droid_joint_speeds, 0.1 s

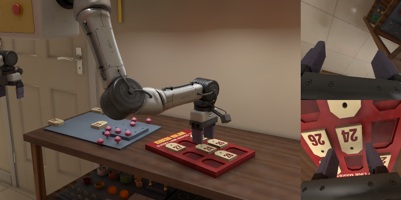R joints -21 28 27 100 33 -91 83, 252 -545 65, 0 0 -100, -98 21 0, 55. L joints -37 19 22 131 28 -98 10, 180 399 118, 0 0 -100, 22 -98 0, 94. Torso joints 491. Camera -797 -981 499, 82 51 -26, 53 -85 -1

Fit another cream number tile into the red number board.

[0.12, 0.02, -0.45, 0.39, -0.07, -0.23, 0.04, 0.41, -0.01, -0.02, -0.02, 0.01, -0.02, 0.00, 0.01, 0.00, -0.001]
